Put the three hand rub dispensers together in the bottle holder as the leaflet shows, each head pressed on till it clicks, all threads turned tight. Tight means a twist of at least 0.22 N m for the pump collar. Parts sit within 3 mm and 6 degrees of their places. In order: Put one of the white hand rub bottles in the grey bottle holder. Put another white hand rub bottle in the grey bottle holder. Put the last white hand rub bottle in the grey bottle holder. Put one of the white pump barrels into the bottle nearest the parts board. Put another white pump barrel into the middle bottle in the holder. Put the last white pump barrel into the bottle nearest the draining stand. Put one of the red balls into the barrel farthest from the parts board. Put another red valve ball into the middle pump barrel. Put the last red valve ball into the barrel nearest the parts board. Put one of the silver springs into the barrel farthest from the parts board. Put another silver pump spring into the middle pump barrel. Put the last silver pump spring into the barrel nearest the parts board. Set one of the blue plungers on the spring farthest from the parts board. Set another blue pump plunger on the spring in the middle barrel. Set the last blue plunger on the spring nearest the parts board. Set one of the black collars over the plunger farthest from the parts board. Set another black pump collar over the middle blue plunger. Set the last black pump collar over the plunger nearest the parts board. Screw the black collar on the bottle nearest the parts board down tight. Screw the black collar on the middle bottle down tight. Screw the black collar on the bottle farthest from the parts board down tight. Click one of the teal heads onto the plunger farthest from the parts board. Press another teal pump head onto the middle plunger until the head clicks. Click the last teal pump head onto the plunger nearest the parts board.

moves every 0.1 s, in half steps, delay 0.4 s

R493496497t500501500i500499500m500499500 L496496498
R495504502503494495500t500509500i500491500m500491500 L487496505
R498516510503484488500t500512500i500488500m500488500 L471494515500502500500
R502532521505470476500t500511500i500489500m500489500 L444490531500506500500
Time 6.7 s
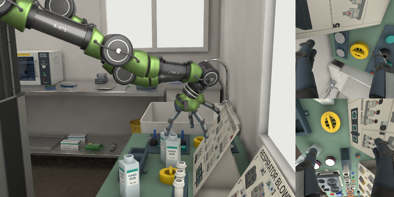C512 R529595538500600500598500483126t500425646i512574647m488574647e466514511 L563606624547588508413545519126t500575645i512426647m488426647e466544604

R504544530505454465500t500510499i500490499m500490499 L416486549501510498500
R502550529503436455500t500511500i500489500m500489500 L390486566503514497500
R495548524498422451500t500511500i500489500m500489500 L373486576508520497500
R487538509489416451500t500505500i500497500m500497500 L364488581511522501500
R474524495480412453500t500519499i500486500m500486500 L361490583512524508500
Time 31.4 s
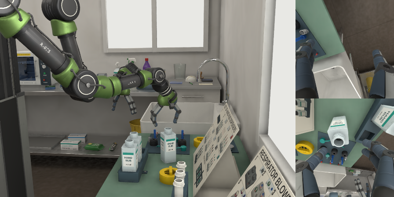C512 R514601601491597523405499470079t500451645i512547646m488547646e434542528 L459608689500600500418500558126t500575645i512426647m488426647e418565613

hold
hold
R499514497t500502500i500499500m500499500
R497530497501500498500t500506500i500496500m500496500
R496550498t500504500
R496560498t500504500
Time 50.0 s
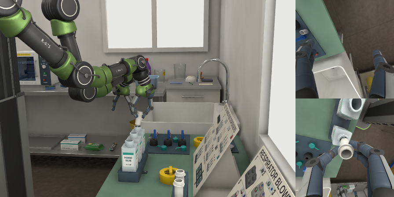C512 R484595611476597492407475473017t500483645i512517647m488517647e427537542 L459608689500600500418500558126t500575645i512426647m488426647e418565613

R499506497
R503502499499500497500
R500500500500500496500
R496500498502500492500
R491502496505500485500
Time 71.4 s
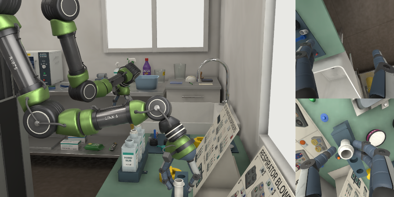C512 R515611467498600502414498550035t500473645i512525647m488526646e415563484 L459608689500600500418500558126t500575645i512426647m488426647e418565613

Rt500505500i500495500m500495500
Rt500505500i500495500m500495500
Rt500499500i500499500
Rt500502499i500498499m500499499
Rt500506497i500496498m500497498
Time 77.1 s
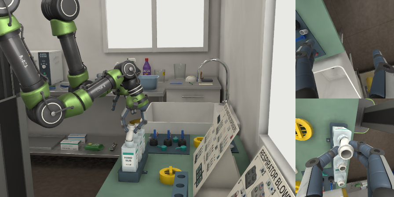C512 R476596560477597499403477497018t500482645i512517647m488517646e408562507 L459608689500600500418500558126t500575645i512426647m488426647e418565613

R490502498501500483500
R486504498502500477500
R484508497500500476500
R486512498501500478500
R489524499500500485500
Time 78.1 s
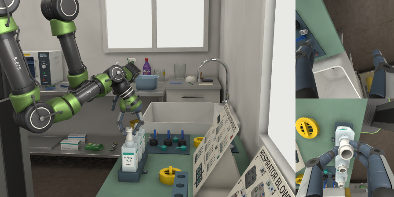C512 R474600560494600500400494497017t500483645i512517647m488517646e400565502 L458608689500600500418500558126t500575645i512426647m488426647e418565613

hold
hold
hold
Rt500502499i500497499m500498499
Rt500501500i500499500m500499500
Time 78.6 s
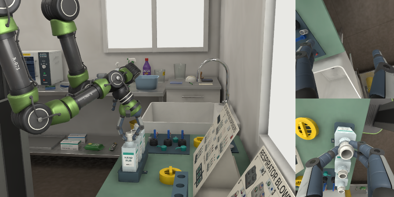C512 R474604560495600500400495497017t500483645i512517647m488517646e398566501 L459608689500600500418500558126t500575645i512426647m488426647e418565613

Rt500498500i500502500m500502500
Rt500497500i500503500m500503500
Rt500496500i500504500m500504500
R499500497t500492500i500508500m500508500
Rt500491500i500509500m500509500
hold
R498498499
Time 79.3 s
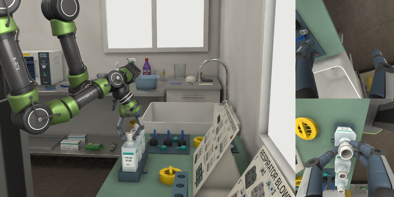C512 R474604560495600500400495497021t500481645i512519647m488519646e398566501 L459608689500600500418500558126t500575645i512426647m488426647e418565613

Rt500498500
hold
hold
hold
hold
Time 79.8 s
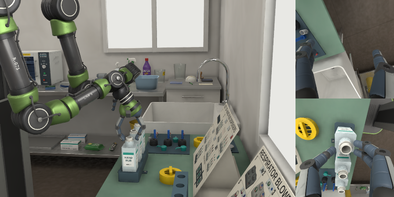C512 R474604560495600500400495497040t500471645i512528647m488528646e399566501 L459608689500600500418500558126t500575645i512426647m488426647e418565613

R496484498 L499482497
R496470494 L499466497
R494462480501504498500 L498456499
R490464456501506498500 L496458498
R481460421501514498500 L496470498
R477452392499520497500
R472444368499526497500
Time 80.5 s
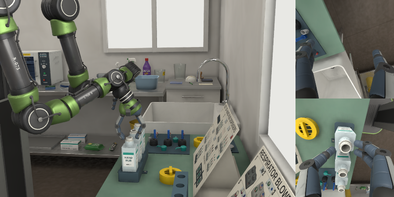C512 R474603560495600500400495497041t500470645i512529647m488528646e399566501 L459606689500600500418500558126t500575645i512426647m488426647e418565613

R470440359499530497500
R468440353498534499500
R467442351496534498500 L498500499
R468446353496532498500
R468454358496530498500
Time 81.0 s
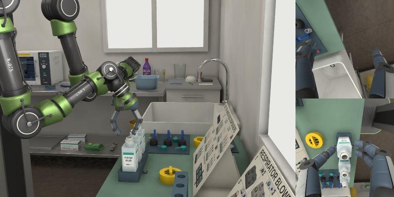C512 R471592543497600501400497508041t500470645i512529647m488528646e392567493 L459600689500600500418500558126t500575645i512426647m488426647e419565614

R474466378498522499500
R479480402498516499500
R484490433
R491498458
R492500479
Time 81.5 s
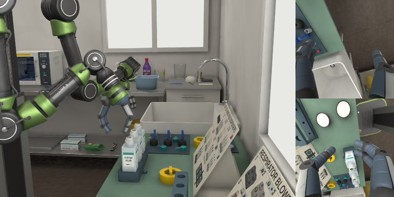C512 R465580512499600501405499532041t500470645i512529647m488528646e381568485 L459600689500600500418500558126t500575645i512426647m488426647e419565614

hold
hold
hold
hold
B497504497
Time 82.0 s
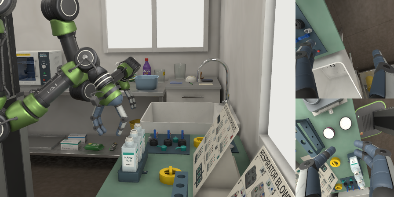C512 R462578498499600500408499538041t500470645i512529647m488528646e375567484 L459600689500600500418500558126t500575645i512426647m488426647e419565614

B492512493
B487521487
B482529482
R496496509 B476537477
B472544474
B469549470
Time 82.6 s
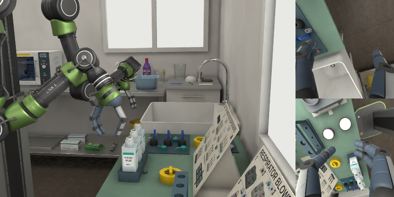C512 R461578497499600500408499539041t500470645i512529647m488528646e373567487 L459600689500600500419500558126t500575645i512426647m488426647e419565616

B467553468
B466556465
B465557464
B464558464
B465557465
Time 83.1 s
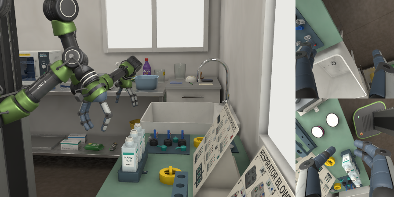C512 R447578514499600500412499547041t500470645i512529647m488528646e359567510 L462600705500600500424500565126t500575645i512426647m488426647e416565635

B466555466
B468551469
B471546472
B475540475
B479534479
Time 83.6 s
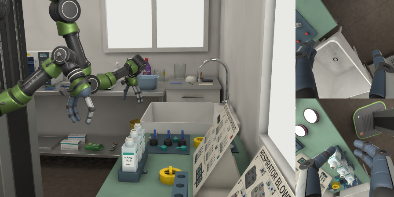C512 R430578539499600500419499559041t500470645i512529647m488528646e343567546 L471600726500600500434500575126t500575645i512426647m488426647e415565663

B484526484
B489517489
B494508494
hold
hold
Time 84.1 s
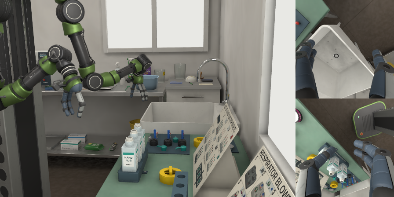C512 R420578559499600500425500566041t500470645i512529647m488528646e333567576 L478600741500600500441500581126t500575645i512426647m488426647e417565684

hold
hold
hold
hold
hold
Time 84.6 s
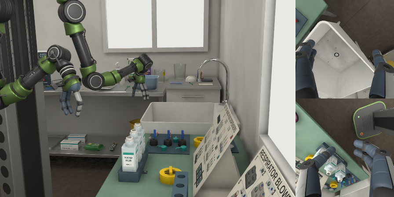C512 R417578564499600500427499568041t500470645i512529647m488528646e331567582 L481600744500600500444500583126t500575645i512426647m488426647e418565688

hold
hold
L505496480500510500500t500495500i500505500m500505500
L516498461500522500500t500488500i500512500m500512500
L530504435500546500500t500488500i500512500m500512500
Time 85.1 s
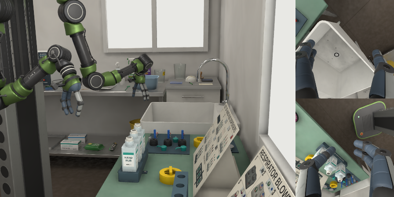C512 R418578564499600500427499568041t500470645i512529647m488528646e332567582 L481600745500600500443500583126t500575645i512426647m488426647e418565688

L540512413500568500500t500489500i500511500m500511500
L544524399500588500500t500489500i500511500m500511500
L547532394500598500500t500489500i500511500m500511500
L546540396499604497500t500489500i500511500m500511500
L546546400499606497500t500489500i500511500m500511500
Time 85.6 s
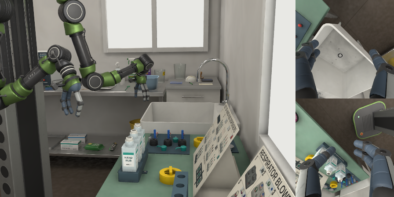C512 R417578564499600500427499568041t500470645i512529647m488528646e332567582 L483600741500600500450500587117t500568646i512434647m488434647e417565686

L544552404499608497500t500489500i500511500m500511500
L544560404498608499500t500489500i500511500m500511500
L544570404498604499500t500489500i500512500m500512500
L543580407499598497500t500488500i500512500m500512500
L536580422499578497500t500488500i500512500m500512500
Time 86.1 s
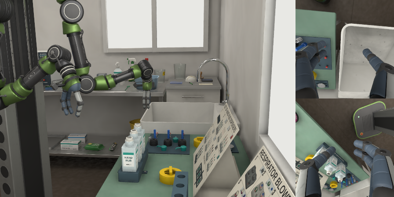C512 R417578564499600500427499568041t500470645i512529647m488528646e332567582 L494608717499600501524500597082t500550646i512451647m488451647e408567679

L526574439499556497500t500488500i500512500m500512500
L516554461498532499500t500487500i500513500m500513500
L507536479t500494498i500505499m500505499
L503518493t500481494i500514496m500514496
Lt500496499i500503499m500503499
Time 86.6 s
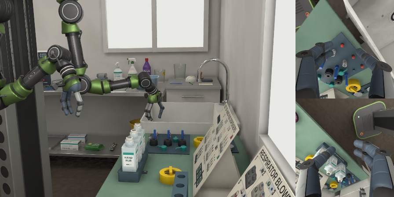C512 R417578564499600500427499568041t500470645i512529647m488528646e332567582 L504623697499600501584500555048t500533646i512468647m488468647e404567677

Lt500485494i500513496m500513496
L498498499t500506503i500498502m500498502
hold
L498500499t500505504i500498503m500498503
L497514501499500497500t500495499i500504499m500504499
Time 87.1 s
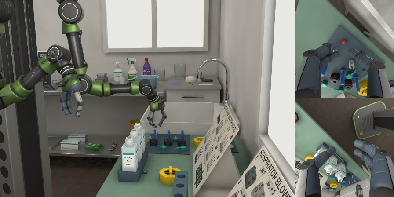C512 R417578564499600500427499568041t500470645i512529647m488528646e331567582 L507631692499600500591500542014t500514643i512483645m488483645e405567677

L498532504t500498500i500502500m500503500
L496548505t500491496i500508497m500508497
L498552504t500483492i500515494m500514494
L497544503t500502501i500499501m500499501
L497530501
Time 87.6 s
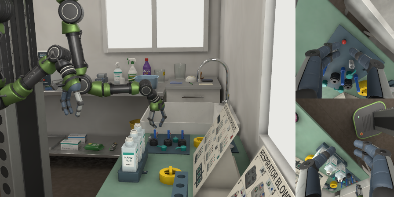C512 R417578564499600500427499568041t500470645i512529647m488528646e331567582 L507632692500600500591500542016t500517645i512484647m488484647e405567677

Lm500491504
L498506499i500494502
Lt500502501i500498500
hold
hold
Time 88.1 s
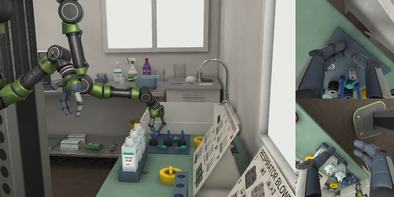C512 R417578564499600500427499568041t500470645i512529647m488528646e331567582 L507642692500600500591500542004t500511643i512490645m488490645e406567677

R492492488500504500500
R487488472500510500500
R479486449500520500500
R474492431500528500500
R473500430499530497500
R477508441498524499500
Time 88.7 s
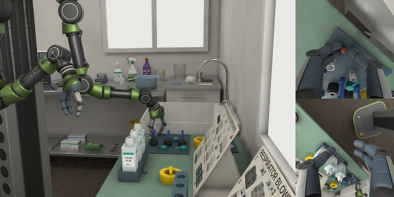C512 R417578563499600500427499568041t500470645i512529647m488528646e332567582 L507643692501600500591499542014t500516646i512485646m488485647e406567677

R482512459498516499500
R488510474
hold
hold
R498500499
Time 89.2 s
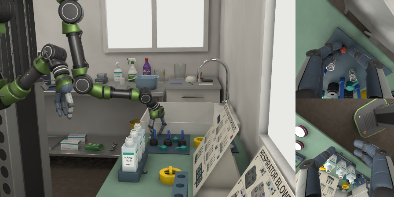C512 R413577552500600501439499579041t500470645i512529647m488528646e332567584 L507643692501600500591500542014t500516646i512485646m488485647e406567677

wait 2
Lt500495500i500504500m500505500
hold
Lt500495500i500504500m500505500
Lt500495500i500505500m500506500
Lt500499500i500500501m500506500
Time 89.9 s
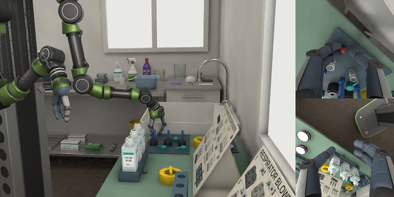C512 R412578547500600500443500582041t500470645i512529647m488528646e331567584 L507643692501600500591500542014t500516646i512485646m488485647e406567677

Lt500498499i500501499m500502499
Lt500496498i500503498m500502498
Lm500501498
L497488501t500495498i500504499m500503499
L498470499
